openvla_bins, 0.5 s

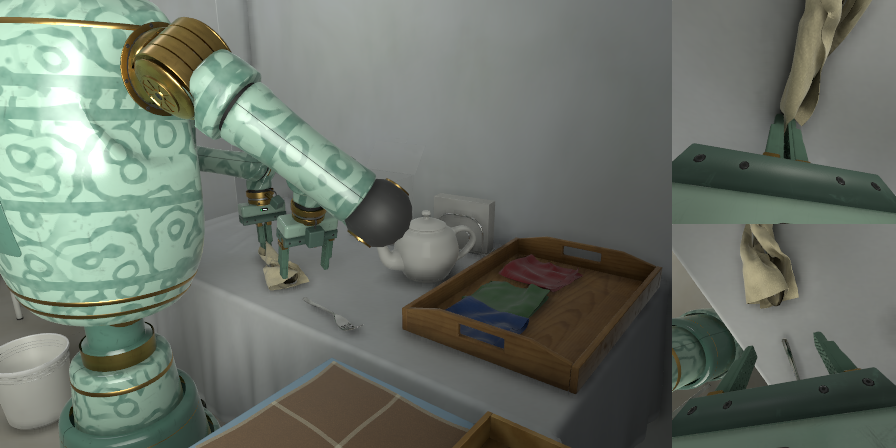R -64 88 1100, -9 85 53, 89 -17 42, 80. L -177 61 1374, 7 96 27, -92 17 -35, 4. Base. Camera 495, -5 -95 -31

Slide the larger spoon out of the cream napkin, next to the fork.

122 140 142 139 138 134 148 128 128 128 128 128 128 10 128 128 128
